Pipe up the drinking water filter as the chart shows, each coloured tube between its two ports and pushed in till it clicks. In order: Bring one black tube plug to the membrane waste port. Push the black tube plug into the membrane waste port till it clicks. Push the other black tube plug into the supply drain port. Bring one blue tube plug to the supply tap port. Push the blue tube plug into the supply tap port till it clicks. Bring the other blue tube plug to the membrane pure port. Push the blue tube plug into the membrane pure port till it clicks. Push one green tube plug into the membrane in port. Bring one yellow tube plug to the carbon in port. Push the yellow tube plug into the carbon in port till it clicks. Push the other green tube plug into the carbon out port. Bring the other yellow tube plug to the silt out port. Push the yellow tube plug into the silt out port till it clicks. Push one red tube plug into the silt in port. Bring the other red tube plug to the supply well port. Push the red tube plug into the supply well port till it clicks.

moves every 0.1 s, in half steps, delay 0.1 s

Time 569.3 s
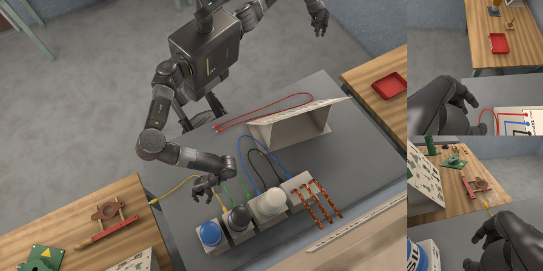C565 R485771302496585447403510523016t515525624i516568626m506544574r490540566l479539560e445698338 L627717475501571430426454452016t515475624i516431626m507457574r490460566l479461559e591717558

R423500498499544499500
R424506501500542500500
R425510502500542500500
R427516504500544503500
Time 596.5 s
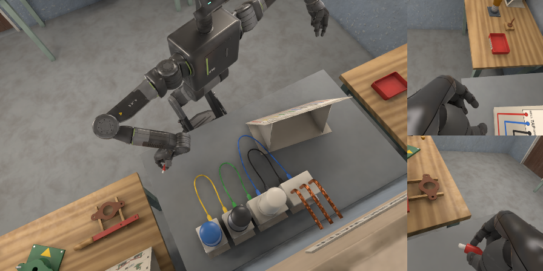C565 R442784342497594465405509531001t513537623i516561625m507545562r490543556l478542551e400708362 L626717476501571430426454452016t515475624i516431626m507457574r490460566l479461559e590716558

R552496415493464499500t509529486i506470485
R557500416494466500500t508522491i504477490m500501499r500501499l500500499
R560502419493468502500t507516494i503483493
R561506420493470502500t505516494
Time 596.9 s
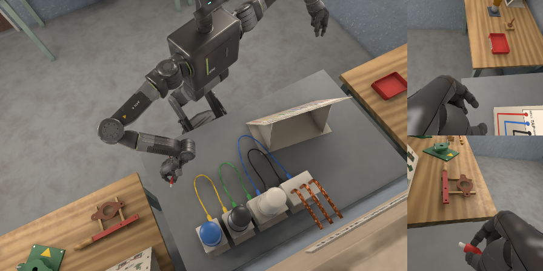C565 R452783326507592461401511507002t516536623i516561625m507546561r490544555l478542550e405707357 L626717476501571430426454452016t515475624i516431626m507457574r490460566l479461559e590716558

R561508420494470503500m500500501r500499500l501500500
R561512420494470503500
R560516422494470503500i503483494e554500468
R560520422492470503500t502517494e555498469
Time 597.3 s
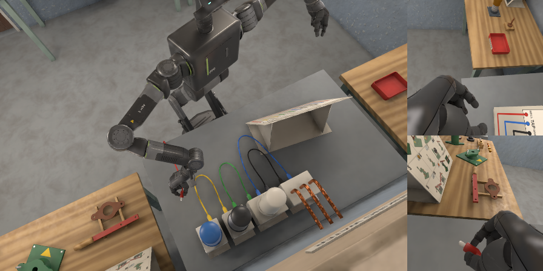C565 R464785311513591460401508487003t517535624i516561625m507546562r490543555l478542550e415708350 L626717476501571430426454452016t515475624i516431626m507457574r490460566l479461559e590716558

R555528421492470503500t503521491i504479491m500499501r499500501l500500501
R550536424492468500500t503525489i505474488
R539540433493470499500t504529486i505470485
R526534448494476497500t504532484i506467483
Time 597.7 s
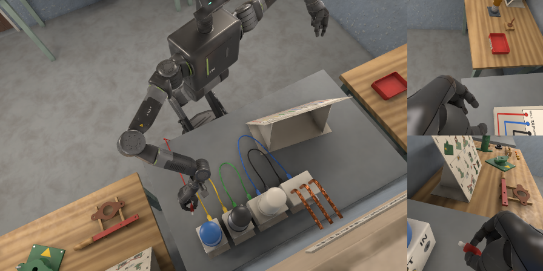C565 R474791296520589459406506466002t517536623i516561625m507545563r489543556l478542551e425708344 L626717475501571430426454452016t515475624i516431626m507457574r490460566l479461559e590716558

R515524468497484497500t505536481i508464480
Rt505537480i508462478
Rt505535481i507465480
Rt504528487i506472486m500501499r500501499l500500499
